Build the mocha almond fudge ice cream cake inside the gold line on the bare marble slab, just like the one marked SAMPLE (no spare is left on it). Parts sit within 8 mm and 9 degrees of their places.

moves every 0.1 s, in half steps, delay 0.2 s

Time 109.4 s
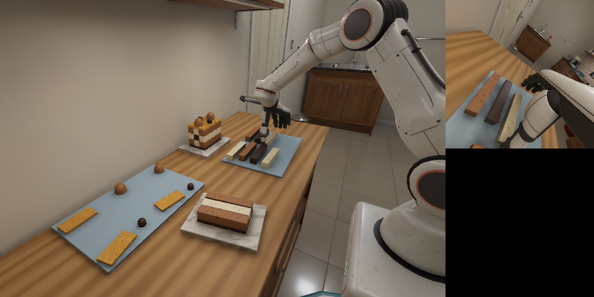C528 R558612500505600508556490582137t521476671i530657672m506657673r482658668l461651643e580498385

R509496508
R511496512
R511498515
R511498515
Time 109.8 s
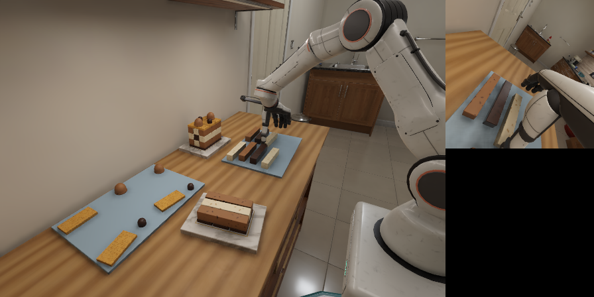C528 R560612502505600508556491582137t521476671i530657672m506657673r482658668l461651643e580498386

R509496508
hold
R500492497
R500486497
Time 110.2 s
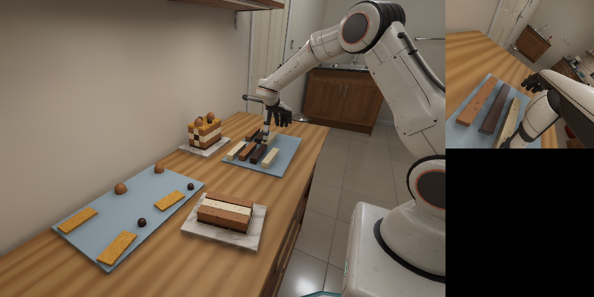C528 R562611504505600508556491582137t521476671i530657672m506657673r482658668l461651643e581499387

R500474497
R503468497
R501476498
hold
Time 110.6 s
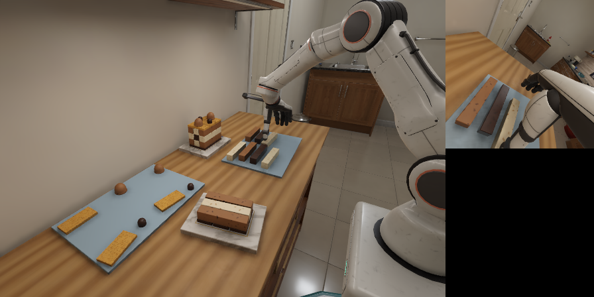C528 R561608504505600508556490582137t521476671i530657672m506657673r482658668l461651643e582497385

hold
hold
R495496488
R489496478
